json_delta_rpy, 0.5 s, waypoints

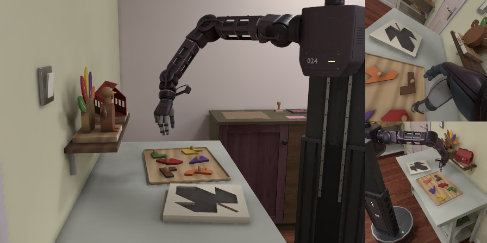R 315 -501 165, -15 4 -99, 92 37 -13, 62, tips 13 2 105, 20 75 105, 5 77 105, -8 33 56, -18 33 50. Base. Camera 1326 472 489, -73 -65 -21, -67 75 0

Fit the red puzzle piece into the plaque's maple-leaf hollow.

{"arm": {"position": {"x": -30.6, "y": -40.8, "z": -50.0}, "rotation": {"roll": -10.4, "pitch": -9.6, "yaw": 13.5}, "grip": 0.33, "thumb": {"thumb_x": 0.4, "thumb_y": 19.0, "thumb_z": -1.0}, "index": {"index_x": -0.5, "index_y": -13.3, "index_z": -0.4}, "middle": {"middle_x": 0.0, "middle_y": -15.4, "middle_z": -0.4}, "ring": {"ring_x": -0.1, "ring_y": 0.1, "ring_z": -0.5}, "little": {"little_x": 0.1, "little_y": 0.0, "little_z": -1.0}}, "base": {"forward": 0.4, "left": 0.0, "turn_left": 0.1}}
